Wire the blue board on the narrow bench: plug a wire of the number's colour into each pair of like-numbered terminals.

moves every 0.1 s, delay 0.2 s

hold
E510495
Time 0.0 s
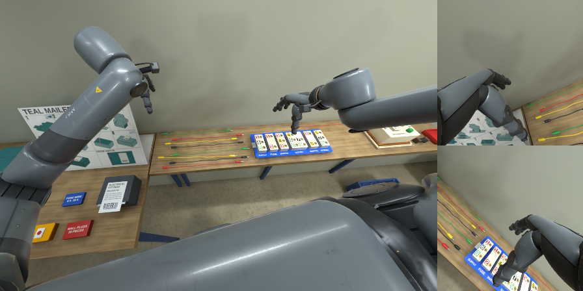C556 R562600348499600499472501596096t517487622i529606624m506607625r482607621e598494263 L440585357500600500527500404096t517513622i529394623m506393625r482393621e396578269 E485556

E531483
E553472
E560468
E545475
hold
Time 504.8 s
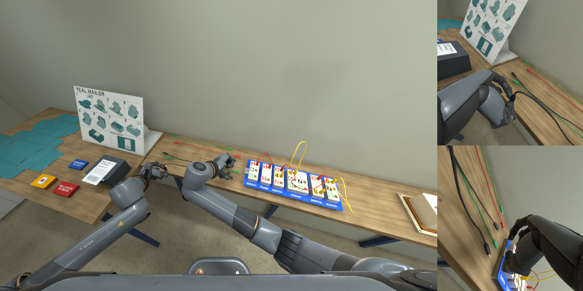C548 R514641340564577502517484597013t517526608i526567609m506544575r487540567e553621265 L443640338556570544573484433000t518465608i525444609m506455564r486456556e391597222 E500548

R505526500500505496500e496497505
R502515499e502498505
R501506499500500500500
hold
hold
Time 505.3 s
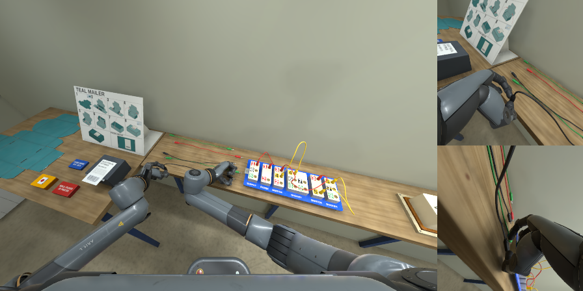C548 R518654340573568493527481594013t517526608i526567609m506544575r487540567e548620268 L443640338556570544573484433000t518465608i525444609m506455564r486456556e391597222 E500548

hold
R500501500
R500502500
R500503500
R500503500
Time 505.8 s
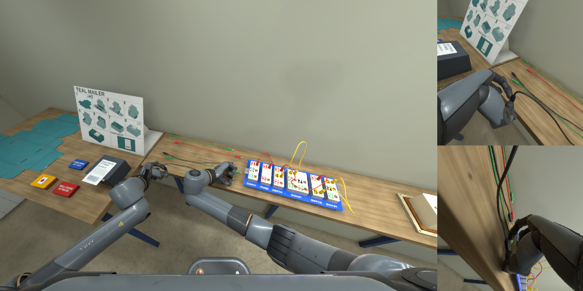C548 R518654340573568493527481594013t517526608i526567609m506544575r487540567e548620268 L443640338556570544573484433000t518465608i525444609m506455564r486456556e391597222 E500548

R500503500
R501503500t501500500i500499500
R501503500500500500500t501504500i499495500
hold
Ri499495500
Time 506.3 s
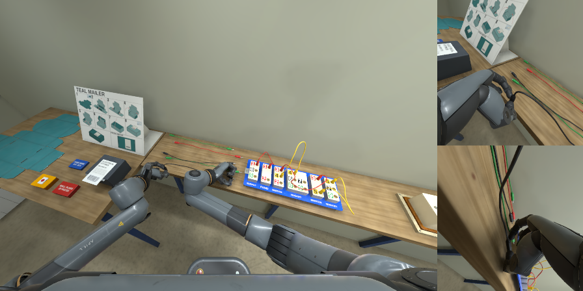C548 R518655340573568493527481594012t516526607i526567609m506544575r487540567e548620268 L443640338556570544573484433000t518465608i525444609m506455564r486456556e391597222 E500548

Rt501502500i500494499
R501504499
Rt500502500i499495500
R500503499i499495500
Rt500502500
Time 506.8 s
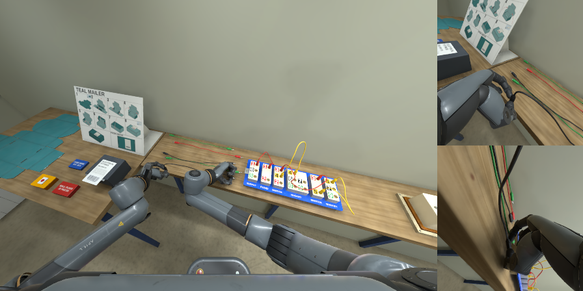C548 R518655340573568493527480594005t517531607i525562609m506544575r487540567e548620268 L443640338556570544573484433000t518465608i525444609m506455564r486456556e391597222 E500548

Rt500503500i499495500
Rt500503500i499495500
Rt500503500i499495500
Rt500503500i499494500
Rt501500499i500498499
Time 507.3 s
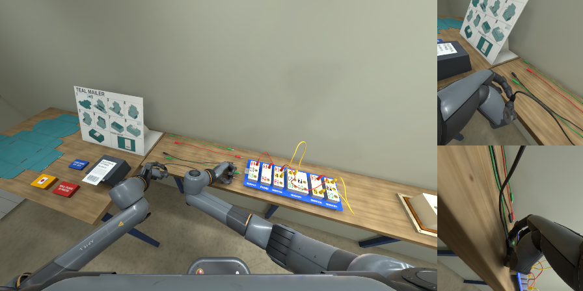C548 R517655340573568493527480594000t517534608i525558609m506544575r487540567e548620268 L443640338556570544573484433000t518465608i525444609m506455564r486456556e391597222 E500548

Rt501504498i499494497m500500498r500500498
R501504498t501508496i499491495m500500497r500500497
Rt501509496i499490495m500500497r500500497
Rt502509496m500500497r500500497
Rm500500497r500500497
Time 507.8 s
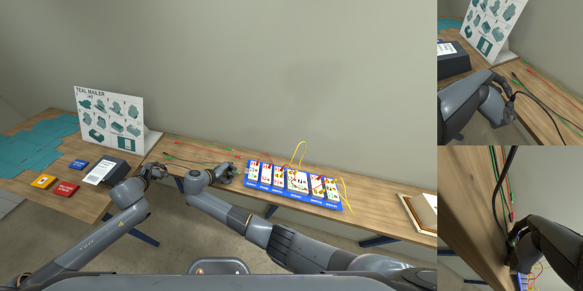C548 R517655340573568493527480594000t516535607i525557608m506544573r487540565e548620268 L443640338556570544573484433000t518465608i525444609m506455564r486456556e391597222 E500548

Rm500500497r500500497
Rm500500497r500500497
hold
Rm500500497r500501497
hold
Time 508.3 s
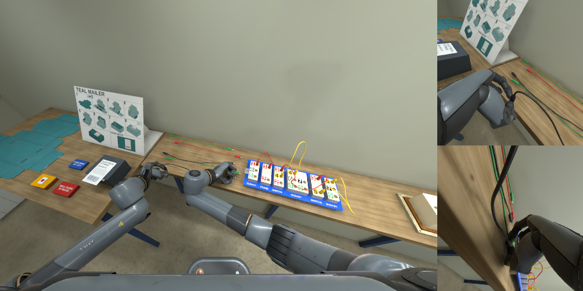C548 R518655340573568493527480594000t516536607i525557608m506544568r487540560e548620268 L443640338556570544573484433000t518465608i525444609m506455564r486456556e391597222 E500548

Rm500500497
Rm500501498r500501499
hold
hold
hold
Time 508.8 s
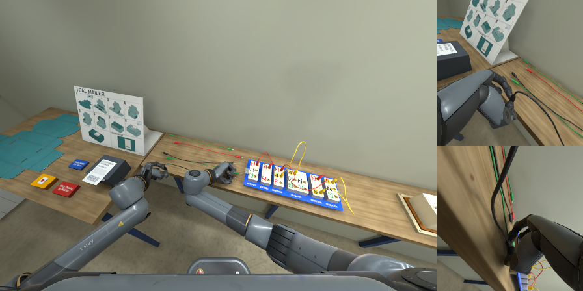C548 R518655340573568493527480594000t516536607i525557608m506544564r487542557e548620268 L443640338556570544573484433000t518465608i525444609m506455564r486456556e391597222 E500548

hold
hold
hold
Lt502487493i499512493
hold
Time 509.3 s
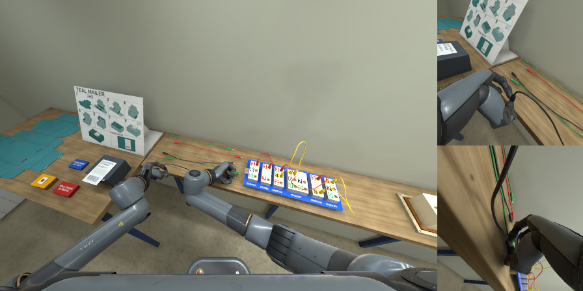C548 R518655340573568493527480594000t516536607i525557608m506545564r487542557e548620268 L443640338556570544573484433000t518465608i525444609m506455564r486456556e391597222 E500548

hold
hold
hold
hold
R501494499t503515492i499485491 L501499500
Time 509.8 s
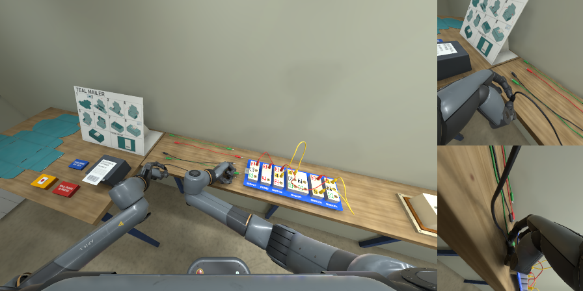C548 R518655340573568493527480594000t516536607i525557608m506545564r487542557e548620268 L443640338556570544573484433000t517465608i525444610m506455564r486456556e391597222 E500548

R501485499500500501500t505523486i498478485 L502496500
R502475500503502504500t505524485i498478484r500501500 L504488500
R504470500505504508500t505520488i499481487m500501499r500501499 L507479500
R506465500507505512500t505515491i499485489m500501498r500501498 L510472500e493494509
R507463500510507516500t505513493i499487491 L511469500e493493512
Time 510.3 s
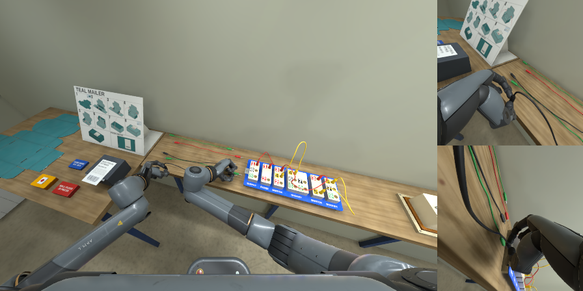C548 R518648340570572493530480593000t514536608i525556610m506545564r486542557e549620267 L444637338556570544573484433000t517465608i525444610m506455564r486456556e391597222 E500548

R508461501511508519500t505516491i499485489 L511469500e494494512
R509460500512509520500 L510471500
R510460500513509520500t504513493i499487492r500500501 L510473500499501499500
R509462499512509519500t505515492i499486490m500500501 L510474500e501503511
R507470499509507515500t505517490i499484488 L510479501501501500500e526533500
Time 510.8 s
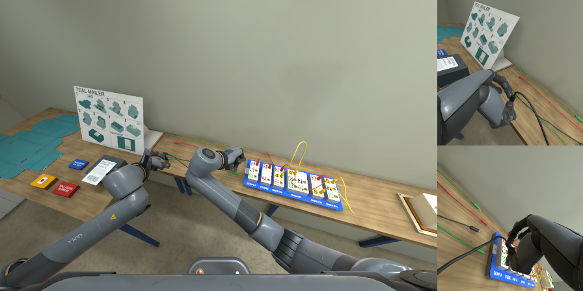C548 R521628340541591501550476583000t515536608i525556610m506546562r486543555e552621265 L450621338557570544573483433000t517465608i525444610m506455564r486456556e387594227 E500548

R505480500507505511500t506520488i499482486 L507486500501500500500e558561488
R504484500506504509500t506519488 L504489499t503486493i499513491e578565487
R504484500505504508500t505515492i499486490m500500499r500500499 L504489499e583552494
R505482500505504509500t504512493i499488492 L505489500499500500500t504483491i499516489e587539502
R506478500507505512500 L508485500t504481488i499518486e595527512
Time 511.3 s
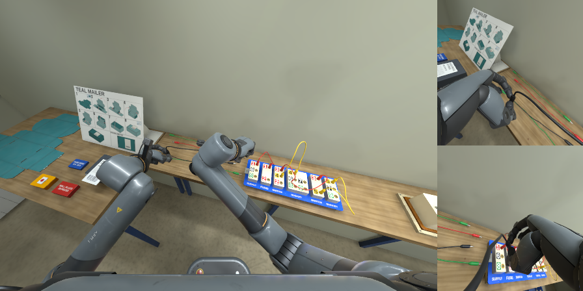C548 R524614341518598512564479574000t515536608i525556610m506546563r486543556e550622263 L453611338557569544572483433000t517465608i525444610m506455564r486456556e407614226 E500548

R508474500509506514500m500500501r500500501e496499500 L512479500t504478486i498520484e592515520
R517474500511508517500e505500501 L521476499499501500500t505476484i498523481e564504523
R528476501512509519500e517502500 L531476499t506475483i498524480e522500524
R536484502511508517500e521504494 L540482500t506477485i498522482e488500522
R538493503508506514500e516506486 L548491500t505480488i499519486m500500499e473500522
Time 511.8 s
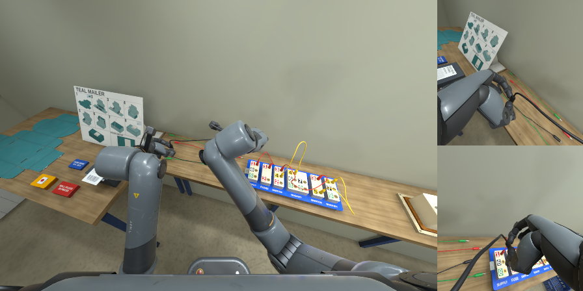C548 R529602341494596526577488563000t515536608i525556610m506546563r486543556e549622263 L460601338558569543571482432000t516464608i525444610m506455564r486456556e451626234 E500548

R538499504507505511500 L552497499t506478486i499521483e471498525
R537501504506504510500 L553499498t506476484i498523481e475495532
R536502503506504509500 L554499499t506475483i498524480e482492538
R536502503506504509500e516503485 L554500499m500500501e492490541
R535502503506505509500e528501487 L553500499e510491534
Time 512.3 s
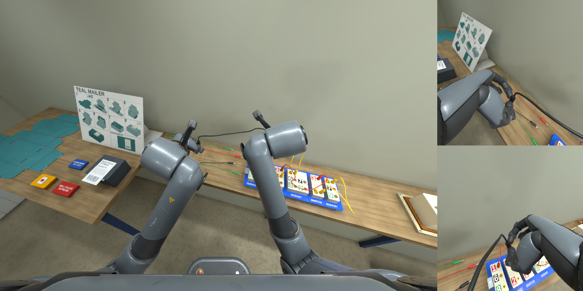C548 R549599344474588540584500554000t515536608i525556610m506546563r486543556e557624256 L486597338558570543572482433000t516464608i525444610m506455563r486456556e440625248 E500548

R535501503506505509500e533499487 L553499499e526494526
R535501503506504509500e531498485 L554499499t506477485i498522482e533494520
R534501503506504509500e519499485 L554500498t506481488i499519485m500500499r500500499e535493517
R531501503505504508500e511499487 L552506499t505485491i499516489m500499498r500500498e531493512
R527501502505503507500e508499489 L548515501t504486492i499515490m500500499r500500499e520491514
